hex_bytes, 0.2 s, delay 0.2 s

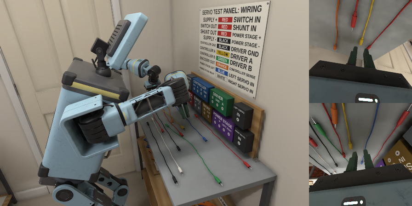R 138 530 962, 24 90 -36, 84 0 55, 20. L -66 530 1338, -19 90 38, -89 0 -45, 20. Base. Camera 594, -3 41 91, 100 7 0

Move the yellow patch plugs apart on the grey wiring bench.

80079083C8507FF8A8D2880B7FF87E800800800D28800800800
